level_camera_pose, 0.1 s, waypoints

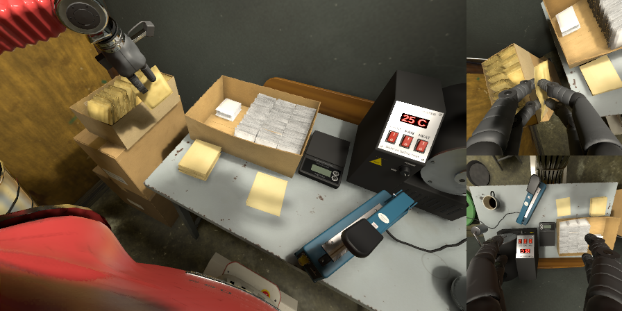R 268 51 270, 0 100 0, -88 0 47, 126, tips 18 -74 147, 18 74 147, -18 74 147, -18 -74 147. L -240 308 492, 2 89 46, 63 34 -70, 0, tips 20 -2 144, 18 -14 152, -18 -6 149, -18 9 149. Camera 572, 0 79 61, 100 0 0
R567513318500600500412500547126t500500500i500500500m500500500r500500500 L440577373502589546563534430000t500500500i500500500m500500500r500500500

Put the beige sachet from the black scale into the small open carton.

L433577377501589546568533435000t499499501i500519492m500512495r500488495
